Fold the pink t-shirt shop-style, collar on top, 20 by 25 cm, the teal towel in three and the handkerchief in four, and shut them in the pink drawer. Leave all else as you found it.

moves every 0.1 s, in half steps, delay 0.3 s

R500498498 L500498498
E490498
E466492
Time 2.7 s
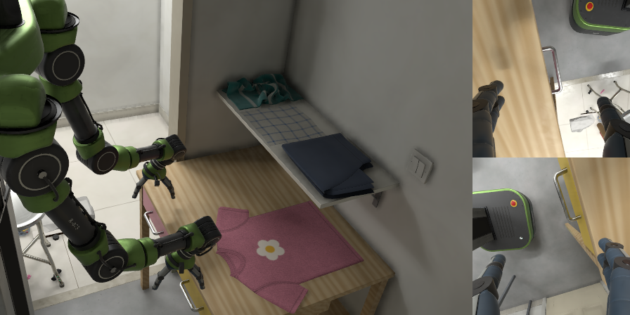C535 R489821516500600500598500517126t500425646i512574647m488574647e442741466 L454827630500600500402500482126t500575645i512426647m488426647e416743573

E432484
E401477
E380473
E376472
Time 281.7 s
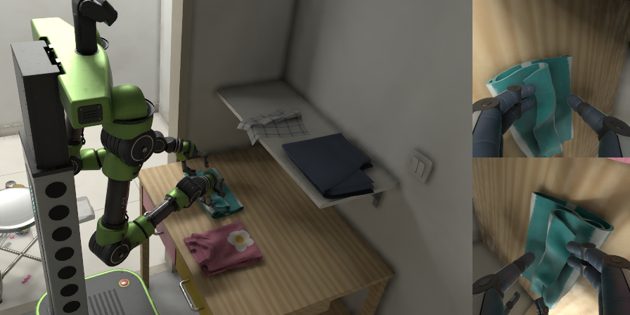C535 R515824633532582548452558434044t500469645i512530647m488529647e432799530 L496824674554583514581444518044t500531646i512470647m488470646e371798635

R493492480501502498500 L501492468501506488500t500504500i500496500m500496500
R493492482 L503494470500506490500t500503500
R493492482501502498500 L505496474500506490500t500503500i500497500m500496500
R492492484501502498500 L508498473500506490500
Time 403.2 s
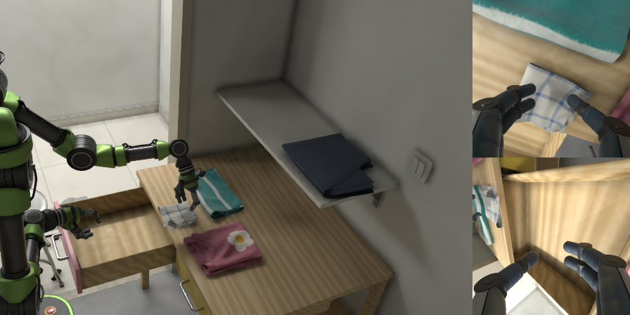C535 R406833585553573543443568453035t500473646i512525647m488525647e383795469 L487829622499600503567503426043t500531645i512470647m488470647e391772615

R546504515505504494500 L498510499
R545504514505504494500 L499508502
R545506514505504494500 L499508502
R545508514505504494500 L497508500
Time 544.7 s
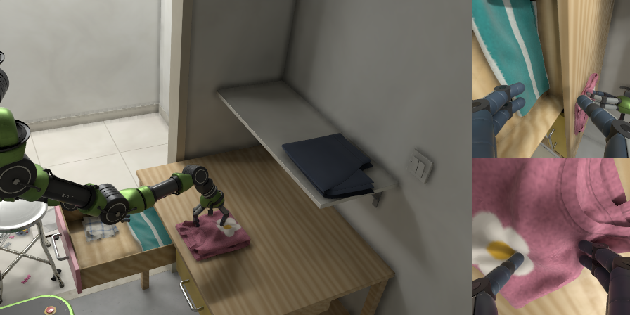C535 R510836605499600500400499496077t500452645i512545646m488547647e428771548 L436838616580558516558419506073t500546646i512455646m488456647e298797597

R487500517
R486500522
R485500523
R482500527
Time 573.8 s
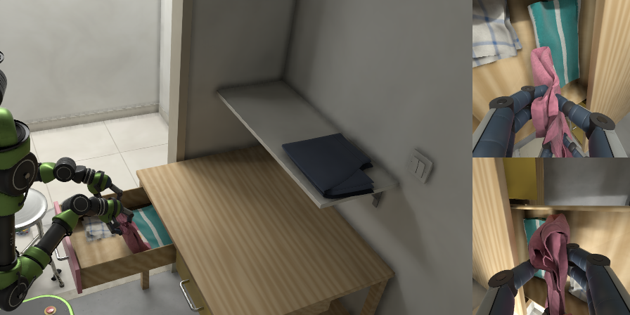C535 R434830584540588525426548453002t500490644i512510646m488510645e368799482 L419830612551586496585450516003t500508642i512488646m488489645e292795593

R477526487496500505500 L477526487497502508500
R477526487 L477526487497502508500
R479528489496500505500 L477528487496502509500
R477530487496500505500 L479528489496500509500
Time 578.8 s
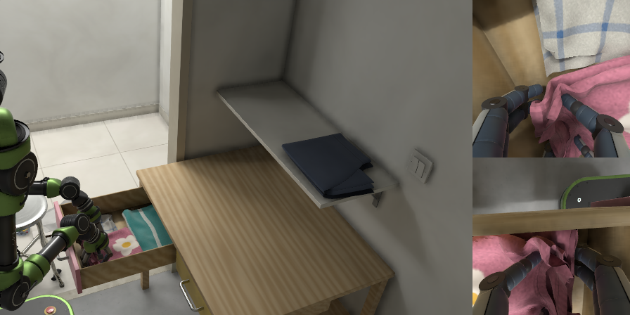C535 R409868571495600498412495452026t500478646i512521646m488520647e370799482 L394868600496596474599507511026t500522646i512479647m488479647e296797594

R497498498494504511500t500497500i500503500m500503500 L497498500498504509500t500503500i500496500m500496500
R498498499494504511500t500497500i500503500m500503500 L497498500498502509500t500503500
R497498500494504511500t500497500i500503500m500503500 L496498499498502509500t500503500i500497500m500497500
R497498500494504511500t500497500i500503500m500503500 L497498500497502508500t500503500i500497500m500497500
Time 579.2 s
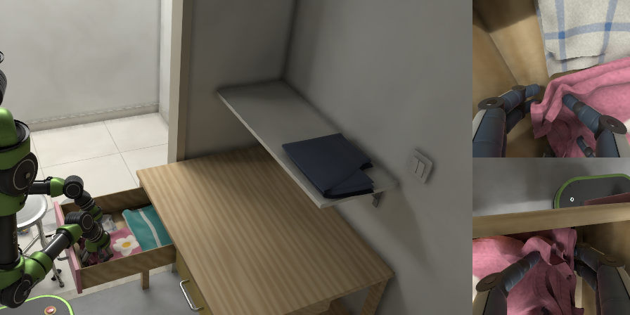C535 R408868571489599495411487455033t500475646i512524647m488524647e370800485 L394868600490596473599513508033t500526646i512476647m488475647e299797594

R497498500496504509500 L498498499497504508500
R500498500495504506500
R498498499498502503500i500501500
hold
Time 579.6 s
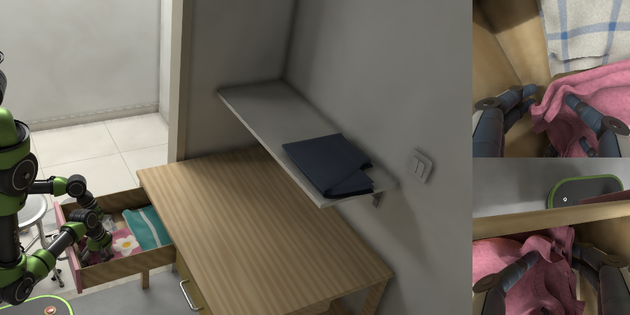C535 R408867571482598492411480458040t500471646i512528647m488528647e370800488 L393867600485595472598518507040t500529646i512472647m488472647e301798594

hold
R498498499496504502500t500498500i500501500m500502500 L497498500499502504500t500502500i500498500m500498500
R497496500492508504500t500496500i500503500m500503500 L497496500498502509500t500504500i500496500m500497500
R498496503488510506500m500503500 L497496500498502509500m500497500
R496496505488510506500t500497500i500503500m500503500 L497496500498504509500t500503500i500497500m500497500
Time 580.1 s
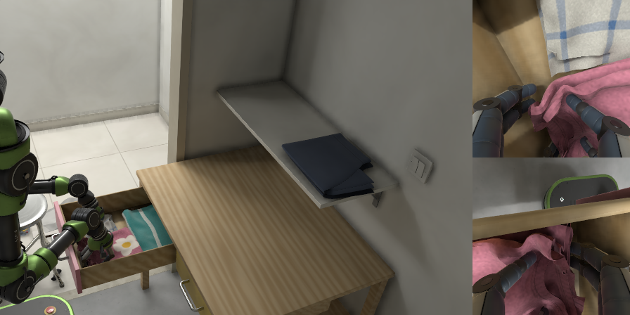C535 R408867571479597491411477460041t500471646i512529647m488529647e371800490 L393867600483594471598519505041t500530646i512471647m488471647e303798595

R496496502488508506500t500498500i500503500m500503500 L497496500498504509500t500502500i500498500
R496496502488508506500t500497500i500503500m500503500 L497496500498504509500t500503500i500497500m500497500
R498496503488508506500i500503500 L497496500498502509500
R498496503491508506500t500497500i500503500m500503500 L497496500497502508500t500503500m500497500
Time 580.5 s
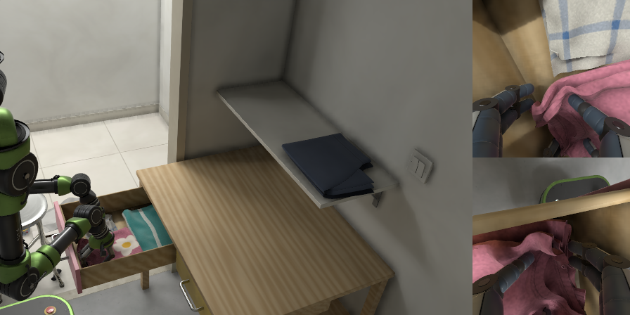C535 R407867571476596486410472466047t500467646i512531647m488531647e372801493 L393867600478593470597524504048t500533646i512468647m488468647e305799595

R498496503492506504500i500502500 L499496502498502506500
R497496500492506504500t500498500i500502500 L497498500498502506500i500498500m500498500
R498498503492506504500 L497498500498502506500
R497498500492504504500t500498500m500501500 L497498500499502504500t500501500i500498500
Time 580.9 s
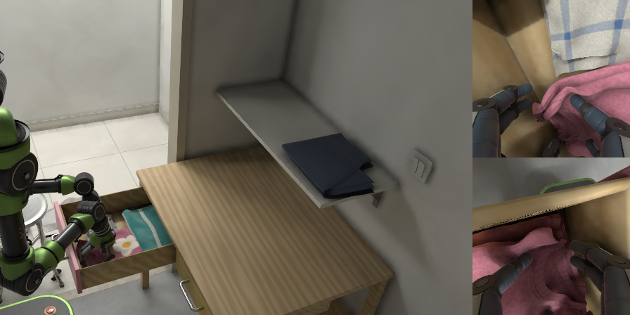C535 R407866572471594481410467473053t500465646i512535647m488534647e374801498 L392866600472591470595530501053t500536646i512465647m488465647e308800596

R499498502493504502500i500501500 L500496500499502504500t500501500m500499500
hold
R499498502497502500500
hold
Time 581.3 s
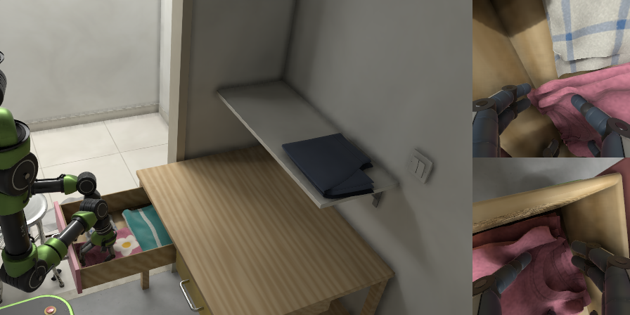C535 R406866572468592477410463478056t500463646i512536647m488536647e376801501 L392866601469590469594533500056t500537646i512464647m488464647e310800596

hold
R498498499 L498498499
R498496499 L498496499
R498494499503500500500 L497494500
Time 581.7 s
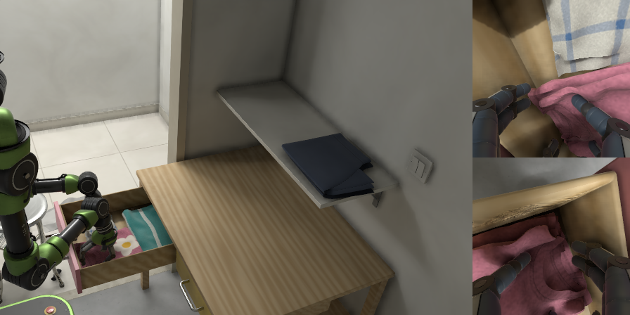C535 R406865572467591475410462480057t500462646i512537647m488536647e376801503 L392866601467589469594534499057t500537646i512463647m488463647e311800597

R500488497504502498500 L499488502502500497500
R502482497505502496500 L499482502502500494500
R502476497506502495500 L498476503502498494500
R504472498509500494500 L496472505502498491500
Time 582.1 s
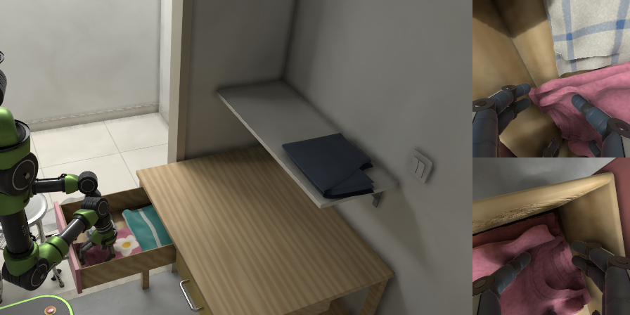C535 R406865572467591476410462480057t500462646i512537647m488536647e376801503 L392865601467589469594534499057t500538646i512463647m488463647e311800596

R505468496509500494500 L496470505502498491500
R504466495509500494500 L496468505503498490500
R504466495509502494500 L498466506502496491500
R502468494509502494500 L496468505503496492500
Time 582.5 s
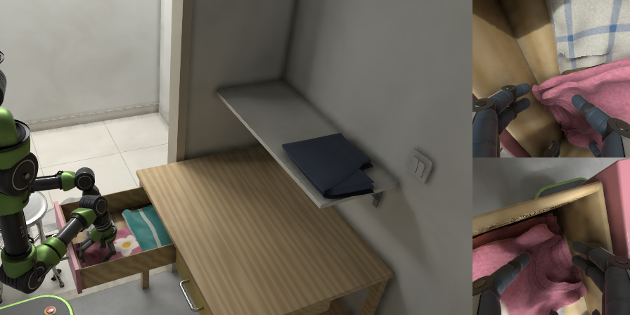C535 R407860572470593480408466479058t500462646i512537647m488536647e375801500 L392861602472591470595530500057t500538646i512463647m488463647e308800596

R502470494509500494500 L496470505503496492500
R502470494509500494500 L495470506503496492500
R500470493509500494500 L494470508502496491500
R502470491510500493500 L494470508502496491500
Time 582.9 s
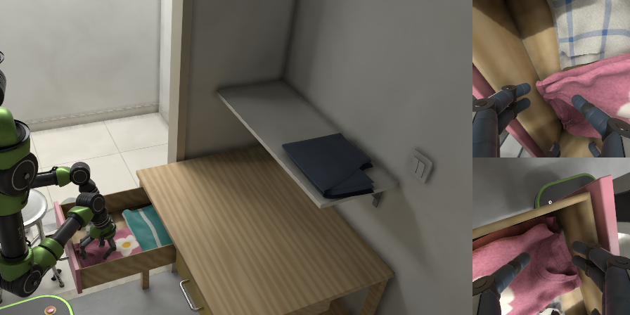C535 R408854571473595486407471478058t500462646i512537647m488536647e373801496 L391855603477593471597524503057t500538646i512463647m488463647e305799594

R502470491510500493500 L494470508503496490500
R502470491510500493500 L493468510504494491500
R502468491510498493500 L490468510504494491500
R502468491510498493500 L490468510503494492500
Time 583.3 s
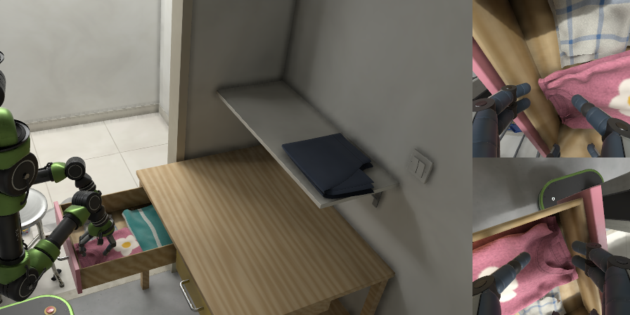C535 R409849570477597492406476476058t500462646i512537647m488536647e372801492 L391850604484594472598519506057t500538646i512463647m488463647e301798593

R500468490510498493500 L490468510502494491500
R502470491510500493500 L493470510502492491500
R500480493508500493500 L495480506502494494500
hold
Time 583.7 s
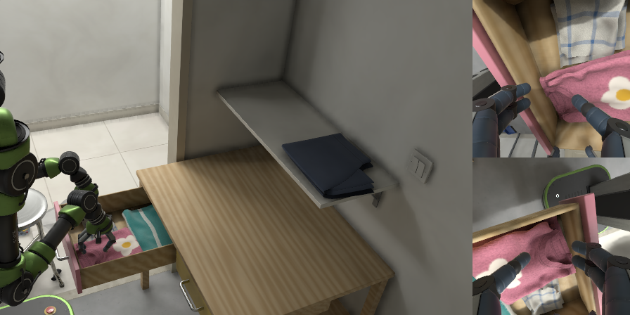C535 R409843569481598499405482474058t500462646i512537647m488536647e370800487 L390844606490596473599513510057t500538646i512463647m488463647e297797590

hold
L500498500
hold
R498498499
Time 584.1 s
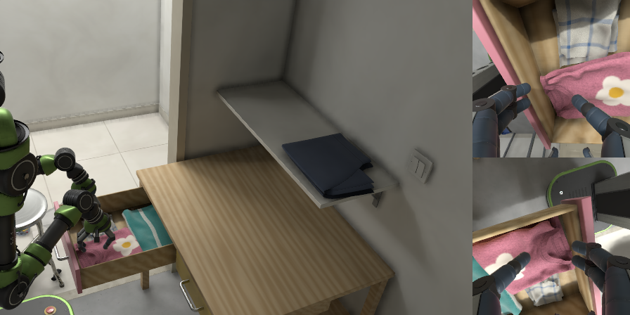C535 R410840568485599503405486473058t500462646i512537647m488536647e368799484 L389841607494596474599510513057t500538646i512463647m488463647e295796589

hold
R498496499500498500500t500501500 L499498502501500498500
R496494499498494499500 L498496503502498497500
R491490498498490499500t500503500i500498500m500498500 L498494506
R488486499498488499500t500506499i500495500m500495499 L498492506502496497500
R487486497498486499500t500502500i500498500m500498500 L498492509502496497500
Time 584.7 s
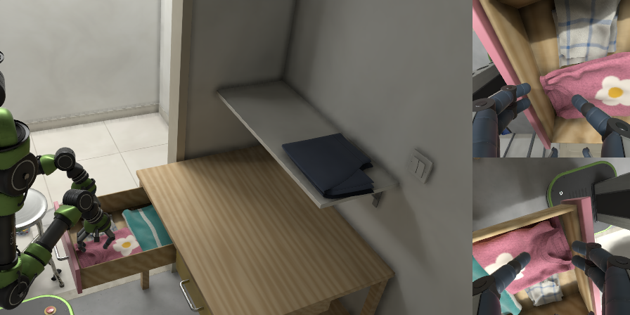C535 R409840568485599503405486472057t500462646i512537647m488536647e368799484 L389840608494596474599509513057t500538646i512463647m488463647e295796589

R486486499500486497500 L498492509502494497500
R483486499498484496500t500500501i500499500m500499500 L498490509502496497500
R481484498498484496500t500501500m500499500 L498490509504496495500
R481486498497484498500t500503500m500498500 L497490510504496495500
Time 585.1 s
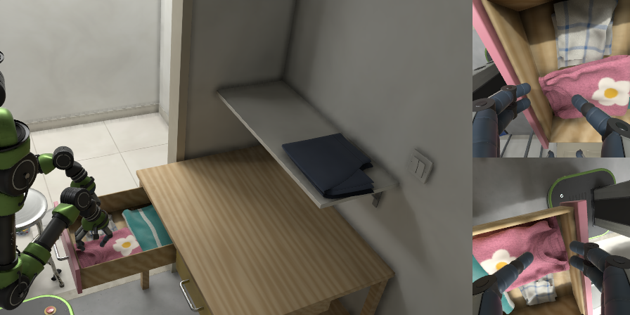C535 R408838568486599500407487465051t500466645i512534647m488533647e369799483 L389839609497597476599507516057t500538646i512463647m488463647e294795588

R478486499497484498500t500506498i500496499m500495499 L497490510504494495500
R477488500497482498500t500502500i500499500m500499500 L499490512502494494500
R476490499498482496500t500506499i500495499m500495499 L500490510502494494500
R474494501500482497500t500502500i500497500m500497500 L500490510504494495500
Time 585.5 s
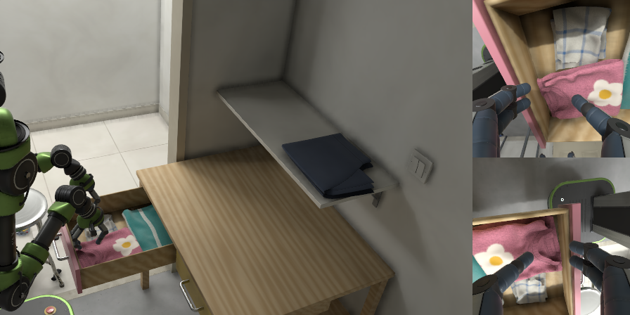C535 R404835567488599498411488456049t500467646i512533647m488532647e369799482 L389838611500597477598504519057t500538646i512463647m488463647e293795586

R473496499500482497500t500504500 L500488510
R470498500501482496500t500509498i500493499m500493499 L499488512504496495500
R466500499503484492500t500500501i500500501m500500501 L500490513504494495500
R460502500507486490500t500506499i500495500m500495500 L500490513504494495500
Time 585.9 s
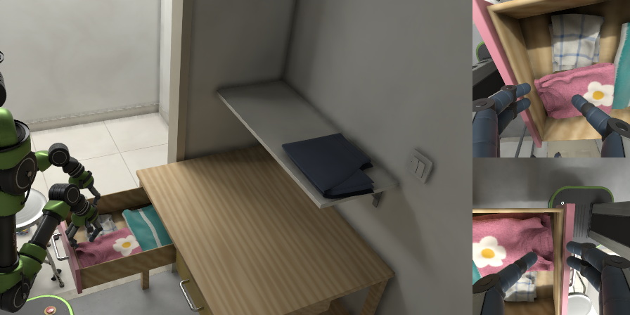C535 R400834568491599495416490446039t500472645i512529646m488528646e370798480 L389836613504598479597501522057t500538646i512463647m488463647e292794585

R453504499510486490500t500499501i500499501m500498501 L500490513504494495500
R450504500510486490500t500503500i500496500m500495500 L500490513504496495500
R447504500510486490500t500501501i500496500 L500490513504496495500
R446504501510486490500t500503501i500495500m500495500 L503490512504494495500
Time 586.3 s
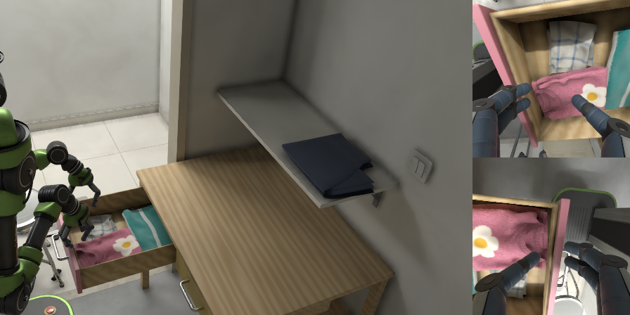C535 R394834567496600497422495438031t500477645i512525646m488524646e373797476 L389834615508598481597497526057t500538646i512463647m488463647e291794584

R444504500512486491500t500504500i500495500m500496500 L503490512504494495500
R446504501510486493500t500505500i500496500m500495500 L502490514504494495500
R448506503509484492500t500504500i500495500m500496500 L503490515505496496500
R450506502510484490500t500505500i500495500m500495500 L503492515505496496500
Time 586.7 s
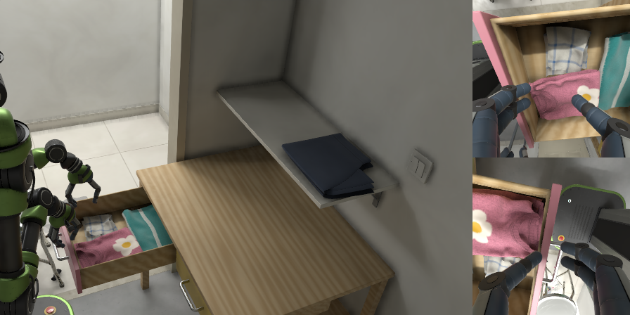C535 R384834568503600503428505431024t500479646i512521646m488520647e379796470 L389832618511598484596494529057t500538646i512463647m488463647e291793582

R456506502510486490500t500503500i500495500 L503492515504496495500
R460508502509488492500t500504500i500495500m500496500 L503492515504494495500
R464510505508490493500t500505498i500497499m500496499 L505490514504494495500
R468516506506492495500t500503500i500497500m500497500 L505490514505496496500
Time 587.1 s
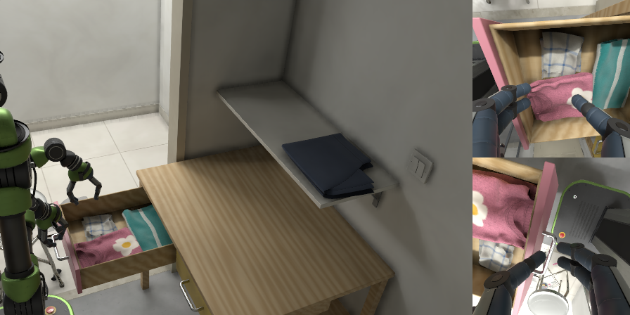C535 R375835568509599511435514425013t500485645i512515646m488515647e387795469 L390830621514598487595491531057t500538646i512463647m488463647e291793582

R470522507506494495500t500504499i500497499m500497499 L505490514505496496500
R472528507508494496500t500508496i500493497m500493497 L503492515505496496500
R474534505508494496500t500503501i500496501m500496501 L505492514504496495500
R478536503505496496500m500498501 L505492514504496495500
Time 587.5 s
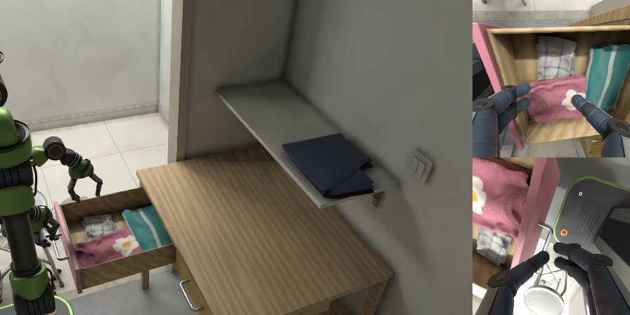C535 R369838569513598516441520422005t500489645i512511646m488511646e393795472 L391829623517598490593487534057t500538646i512463647m488463647e292793581

R483536502505496496500t500499503i500499502m500499502 L506492515504496495500
R488534503505496496500t500501500i500499500m500499500 L506492515505496496500
R493532502t500509496i500492497m500492497 L505492514505498496500
R496530502t500517490i500486493m500486493 L506494512505498496500
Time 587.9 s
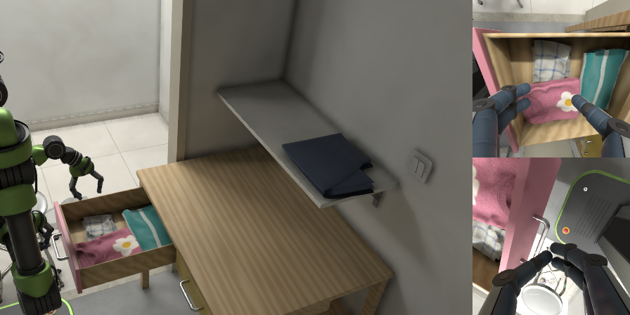C535 R364844570515597520444525421000t500493645i512507647m488507646e395795474 L392827626520598493592484536057t500538646i512463647m488463647e292793581

R497528500t500521487i500482491m500482491 L506494512504498495500
R497528500t500514492i500488494m500488494 L506494512504496495500
R497526500t500507497i500494497m500494497 L506494512
R499526502t500500501i500501500m500499500 L506494512504498498500
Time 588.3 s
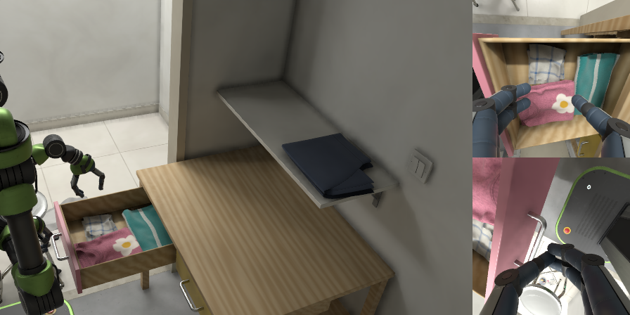C535 R363850571516596523445528421000t500497643i512503645m488503645e396795476 L393826629522597496591481537057t500538646i512463647m488463647e293794581

R499526502t500497501i500502501m500502501 L506496512504498498500
R499526502 L506496512504498498500
R497524500 L504496511502498497500
R498524499 L504494511502498497500
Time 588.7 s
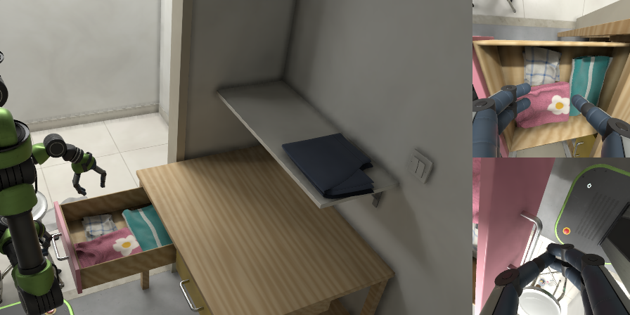C535 R363855571516596523445527421000t500497644i512504645m488503646e396795476 L394825631524597498590478538057t500538646i512463647m488463647e294794581

R500522500 L504494511502498497500
R500522500 L506496509504498498500
R500520500 L506496509504498498500
R498516499m500499500
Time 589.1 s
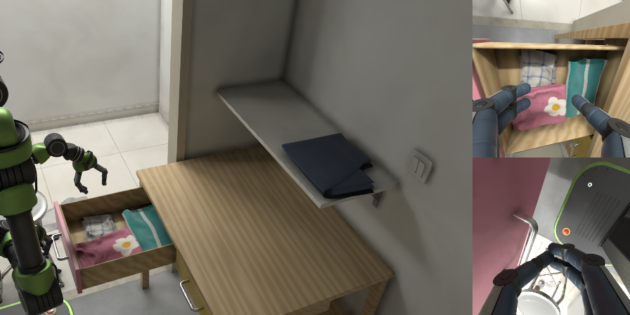C535 R363859571516596523445528421000t500495644i512504646m488504646e395796477 L395824633526597500589476539057t500538646i512463647m488463647e295794581

L502498504
hold
R501500498t500501501i500499500
hold
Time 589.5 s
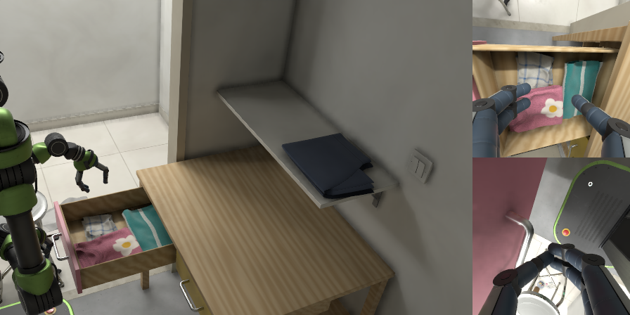C535 R363863571516596523445527421000t500495644i512504646m488504646e395796477 L396824635527596502588474539057t500538646i512463647m488463647e295795581

Rt500501500
Rm500498499
Rt500501499
R500500500t500501500
R502500501501500498500
R503500502
R505500504
R505500504501500498500
R505498504i500498499
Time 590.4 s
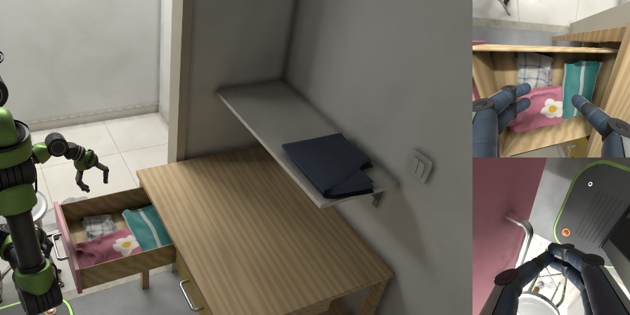C535 R363863571516596523445528421000t500496644i512504646m488504646e395796477 L397824635527596502588474539057t500538646i512463647m488463647e296795581

R508498503503502500500
R509498504503502500500
R509500504
R509500504501500498500
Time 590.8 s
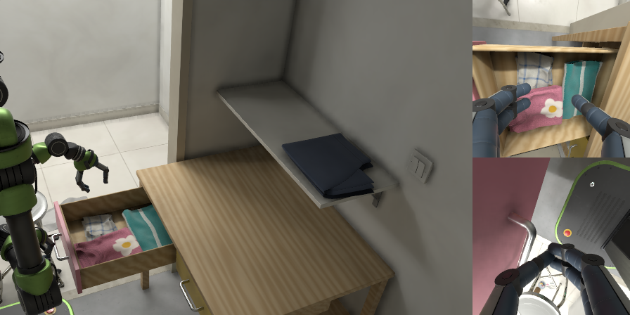C535 R364863572517596523446529421000t500496644i512504646m488504646e395796477 L397824635527596502588474539057t500538646i512463647m488463647e296795581

R511500506502502497500
R514500505
R514500508505504496500
R515500507506504495500m500499499
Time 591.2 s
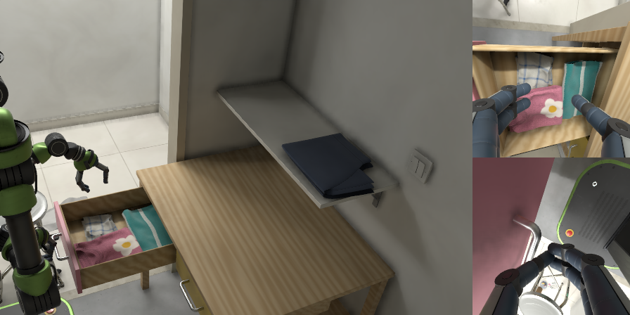C535 R366863573517595524445530422000t500496645i512504646m488504646e394796476 L397824635527596502588474539057t500538646i512463647m488463647e296795581

R517500508508504493500
R520500510508504493500t500501499i500497499m500497499
R526502512508504493500t500504497i500494497m500494497
R529500515508504493500t500506497i500492497m500492497
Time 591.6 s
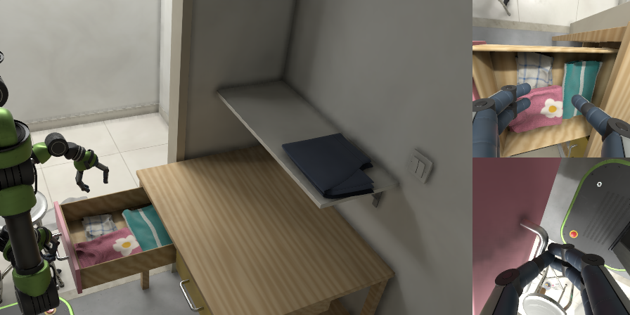C535 R368863574519594527444533424000t500497644i512504646m488504646e393796476 L397824635527596502588474539057t500538646i512463647m488463647e296795581

R532500514509506492500t500505497
R533500516509506492500t500499500i500497499m500497499
R535500517509506492500i500498499
R537500518508506493500t500503499i500495498m500494498
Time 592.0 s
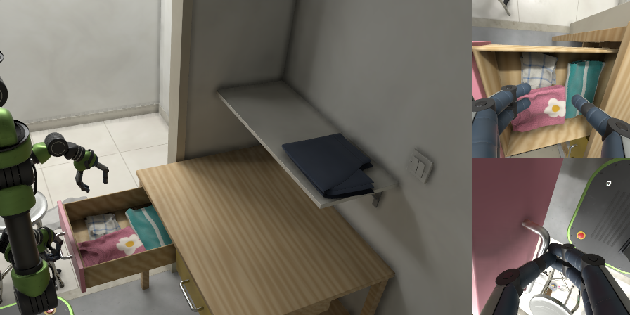C535 R372863576524592530444539427000t500499643i512504646m488504646e393796476 L396824635527596502588474539057t500538646i512463647m488463647e296795581

R537500518509506492500t500505498i500493497m500492497
R538500519509504492500t500506498
R538500519509504492500
R540500520509506492500
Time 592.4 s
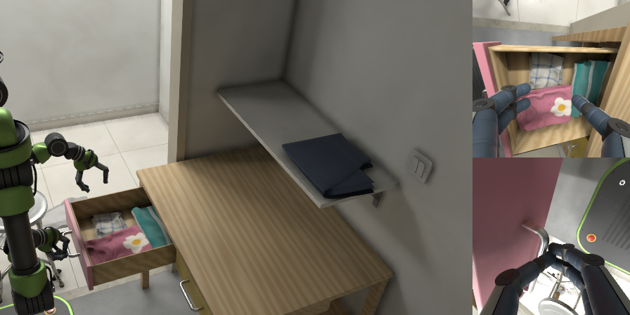C535 R378863579529589534443545431000t500498643i512504646m488504646e390796475 L396824635527596502588474539057t500538646i512463647m488463647e296795581

R540500520510506493500t500501500i500495498m500495498
R541500522510506493500t500498501i500497499m500497499
R541500522509506492500t500497501i500498499m500498499
R540500520509506492500t500500499i500496498m500496498
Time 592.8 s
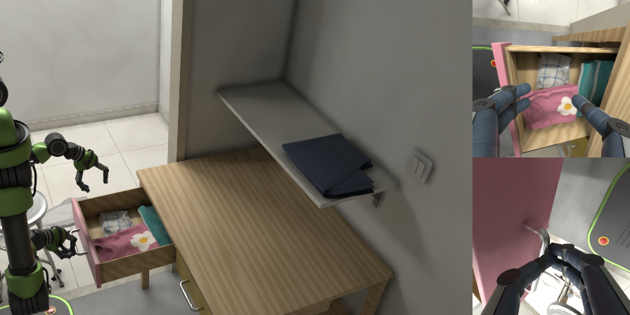C535 R384863583534586538443551435000t500500643i512504646m488504646e388797475 L396824635527596502588474539057t500538646i512463647m488463647e296795581

R540500520508504493500t500502498i500494497m500494497
R541498522508504493500t500504497i500493496m500492496
R543498523506506492500i500493497m500493497
R543498523506506492500
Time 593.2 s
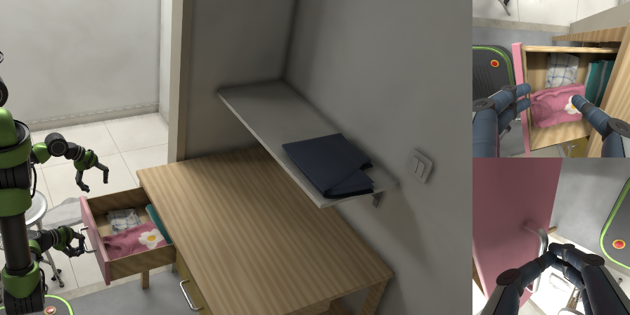C535 R392864586539582541443557440000t500499643i512505646m488505647e384797476 L396824635527596502588474539057t500538646i512463647m488463647e296795581

R543498523506506492500
R545498524508504493500i500494497m500494497
R546498525508504493500t500502498
R546498525506504492500
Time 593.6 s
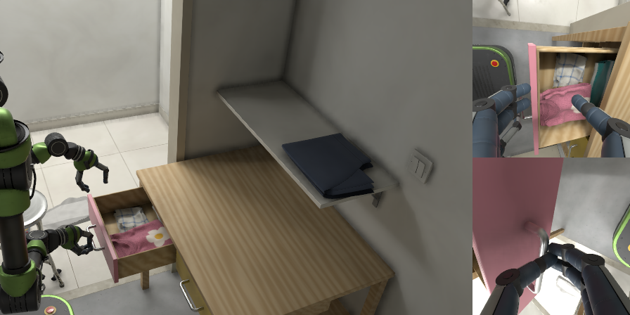C535 R399864590543579543444561444000t500500641i512504646m488504646e381798478 L396824635527596502588474539057t500538646i512463647m488463647e296795581

R546498525506506492500i500495498
R545498524506506492500m500495498
R545498524508506493500t500501499
R545498524508504493500
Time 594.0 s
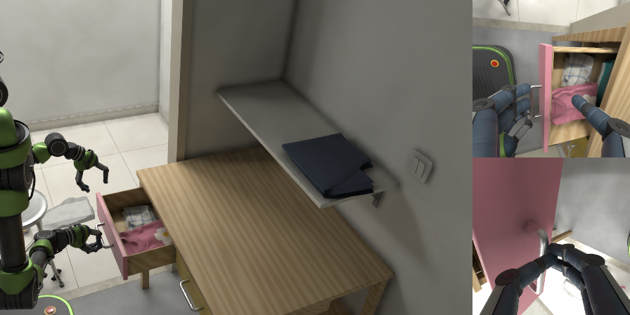C535 R407864594548576545445565448000t500500641i512504646m488504646e378799482 L396824635527596502588474539057t500538646i512463647m488463647e296795581

R543498526506504492500
R542496524506504492500
R542496524506506492500i500496498
R540496523508506493500t500501499m500496498
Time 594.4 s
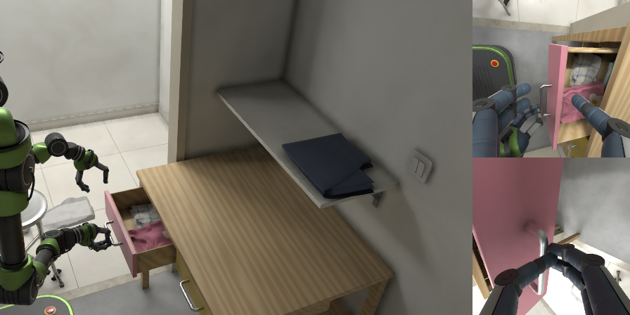C535 R415864599552572546446569452000t500500641i512504646m488504646e376800486 L396824635527596502588474539057t500538646i512463647m488463647e296795581

R539496522508504493500
R537496521508504493500
R534496521505504494500
R533496520505504494500
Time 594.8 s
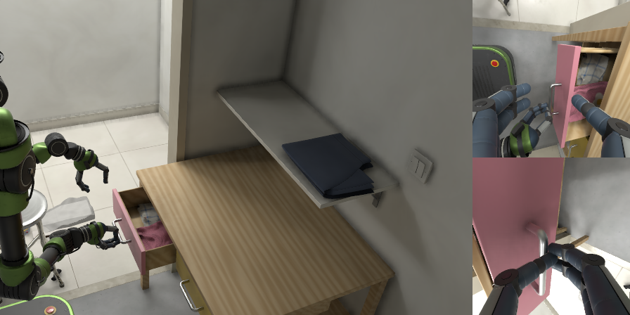C535 R422864602556568547448573456000t500500640i512504646m488504646e375801492 L397824635527596502588474539057t500538646i512463647m488463647e296795581

R531496519t500500499
R531496519504502495500
R529496517502502497500i500497499
R529496517502502497500m500497499
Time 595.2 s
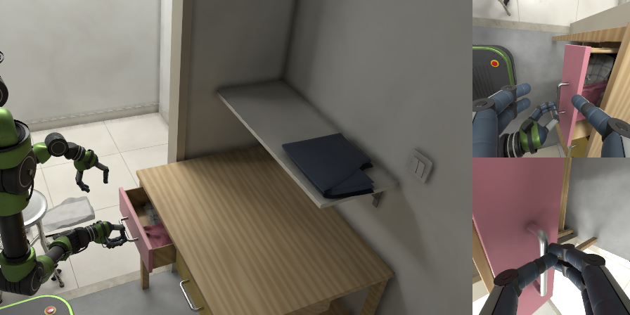C535 R428864606560565547450576460000t500500640i512504645m488504646e375801497 L397824635527596502588474539057t500538646i512463647m488463647e296795581

R529496517502502497500t500499501
R527496518502502497500
R525496517504502498500
R525496517504502498500t500499500
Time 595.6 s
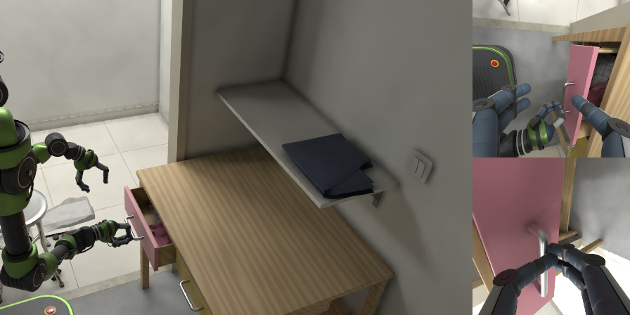C535 R433865608562563548451578461000t500500639i512504645m488504645e376801501 L397824635527596502588474539057t500538646i512463647m488463647e296795581

R523496515502502497500
R523496515502502497500
R522494514502502497500
R522494514502502497500
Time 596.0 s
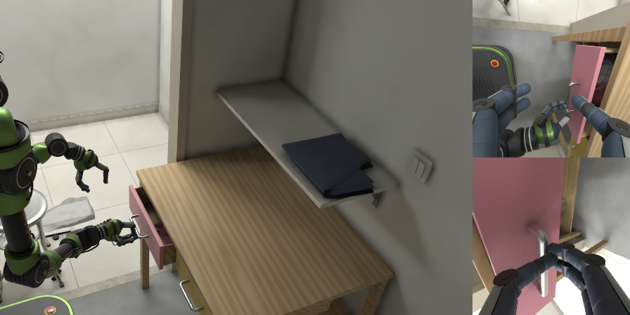C535 R438865611563561548451579463000t500500639i512504646m488504646e377801505 L397824635527596502588474539057t500538646i512463647m488463647e296795581

R520494513502502497500
R520496513
R519496512502502497500
R517496511
